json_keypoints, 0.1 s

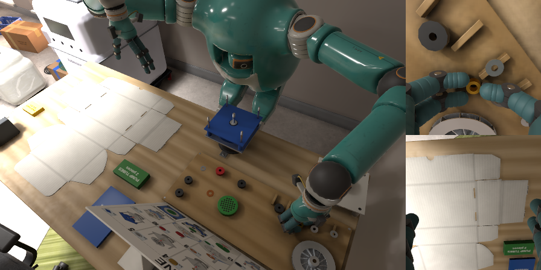R 439 -220 957, 0 0 -100, 0 100 0, 126, tips 0 -75 146, 12 74 147, -12 74 147. L 573 439 746, 1 0 -100, -71 71 0, 11, tips 0 15 129, 12 -12 130, -12 -12 131. Base. Camera 882 392 1406, -51 -40 -77, -55 83 -7
{"right": {"points": [438.2, -220.7, 1077.3, 438.3, -293.3, 957.1, 438.8, -147.2, 957.6], "thumb": [0.0, -74.9, 145.6], "index": [11.5, 73.6, 146.7], "middle": [-11.5, 73.6, 146.7]}, "left": {"points": [572.7, 438.8, 866.2, 562.5, 449.6, 746.1, 584.2, 427.9, 746.3], "thumb": [0.0, 15.4, 129.3], "index": [11.5, -12.3, 130.4], "middle": [-11.5, -12.5, 130.7]}, "base": [0.0, 0.0, 0.000]}

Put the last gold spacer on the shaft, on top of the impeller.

{"left": {"points": [572.7, 438.8, 866.3, 565.2, 446.9, 746.3, 581.6, 430.5, 746.4], "thumb": [0.0, 11.9, 129.3], "index": [11.5, -7.4, 130.4], "middle": [-11.5, -7.5, 130.7]}, "base": [0.2, 0.1, 0.000]}
